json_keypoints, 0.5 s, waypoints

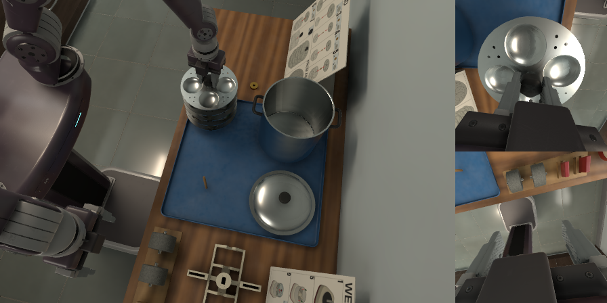R 333 -196 341, 0 0 -100, 0 -100 0, 94. L 413 335 205, 0 0 -100, -99 10 0, 33. Base. Camera 606 -194 971, -10 37 -92, 97 24 0
{"right": {"points": [333.6, -196.0, 460.7, 333.3, -139.0, 340.7, 333.3, -253.0, 340.7]}, "left": {"points": [412.7, 334.9, 324.5, 386.1, 337.4, 204.6, 438.9, 332.0, 204.5]}, "base": [0.0, 0.0, 0.000]}

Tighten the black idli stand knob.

{"right": {"points": [333.5, -195.9, 460.6, 333.3, -138.9, 340.6, 333.4, -252.9, 340.7]}, "left": {"points": [413.8, 335.5, 323.6, 385.6, 319.3, 203.8, 441.4, 350.7, 203.5]}, "base": [0.0, -0.1, 0.000]}
